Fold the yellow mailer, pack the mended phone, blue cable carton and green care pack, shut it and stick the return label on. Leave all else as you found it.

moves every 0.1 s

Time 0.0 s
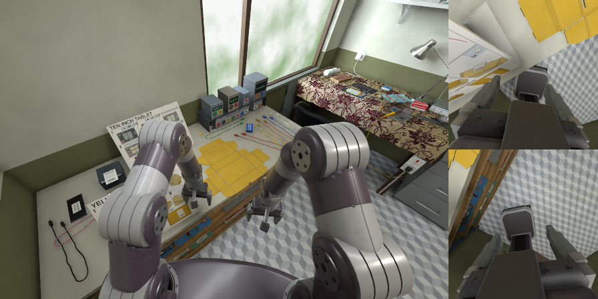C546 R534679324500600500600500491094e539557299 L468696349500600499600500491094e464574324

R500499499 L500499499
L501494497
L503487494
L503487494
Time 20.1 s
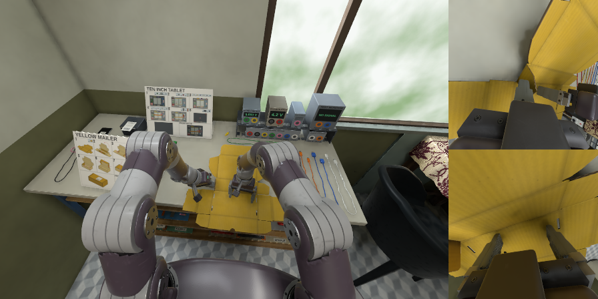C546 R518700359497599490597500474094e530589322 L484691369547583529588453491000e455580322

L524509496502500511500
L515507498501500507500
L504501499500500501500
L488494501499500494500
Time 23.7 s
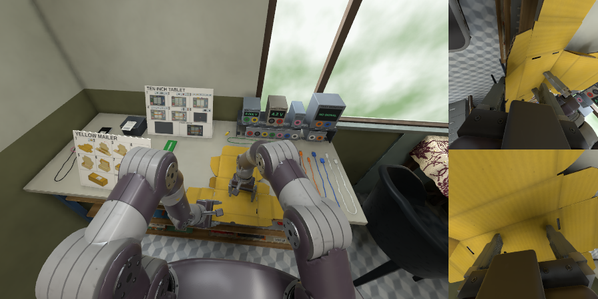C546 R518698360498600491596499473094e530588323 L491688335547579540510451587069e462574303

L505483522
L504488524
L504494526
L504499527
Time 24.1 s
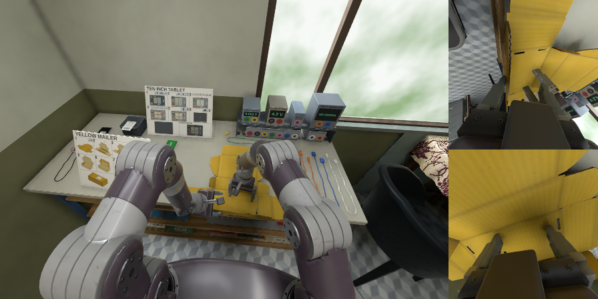C546 R518698360498600491596500473094e530588323 L492684342547579540510451587069e462571304

L504502527
L503502519
L502499506
L499498486
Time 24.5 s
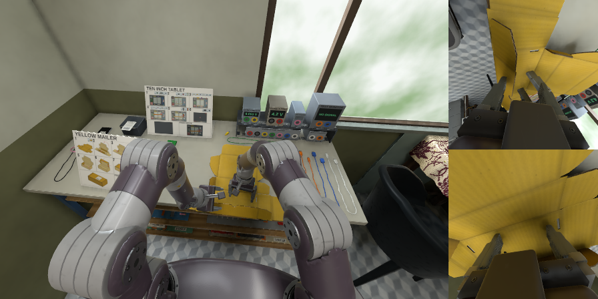C546 R518699359497600491596500473094e530588322 L492685347547579540509451586068e462572307

L498499471
L498511467
L495521472
L478516484
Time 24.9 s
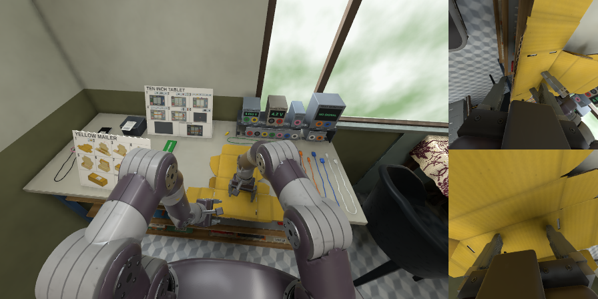C546 R517699359497600491596500473094e530588322 L490690335547578541509450586068e462575303

L460504496
L451497501499500501500
L449496501500502502500
R501507496 L453495495500511507500
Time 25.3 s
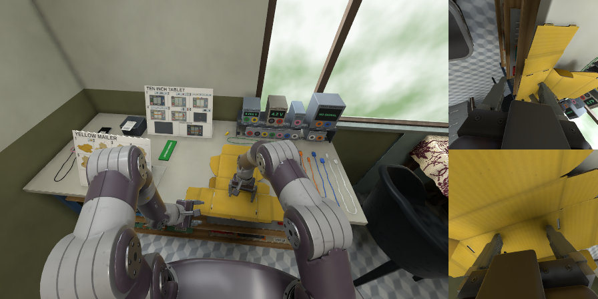C546 R518699359497600491596500473094e530588322 L470689334547579540512450586068e446575304

R501505496 L457494489500521512500
L465494486501528515500
L474496485502531515500e488485502
L484498488503532514500
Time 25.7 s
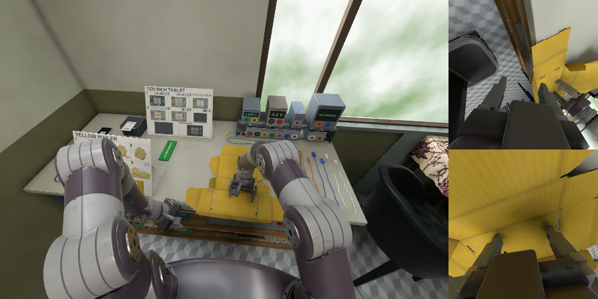C546 R518700359497600491596500473094e530589322 L457688328544587523554454570068e436570303

L492501491503533511500
L500503494504534508500
L505504496504535506500
L507506497504535505500
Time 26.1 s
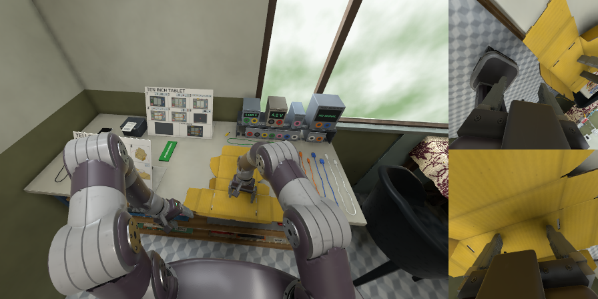C546 R518700359497600491596500473094e530589322 L457690326543590508583457537068e437570307

L507506497504532504500
L505503498503520502500
hold
hold
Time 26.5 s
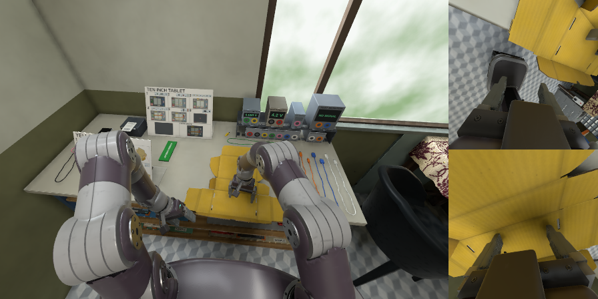C546 R518700359497600491596500473094e530589322 L458691325541591499591459507068e439571310

hold
L514508495502507500460
L526516493503513500460
L527516502503513500460
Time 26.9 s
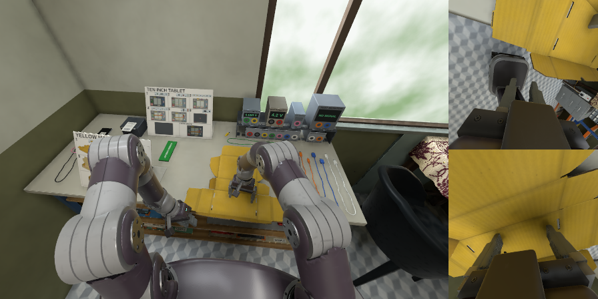C546 R518700359497600491596500473094e530589322 L465696324540591496591459496020e443574311

L521510514502510500470
R501505497 L511502522
L503494525501502500500
L503490525
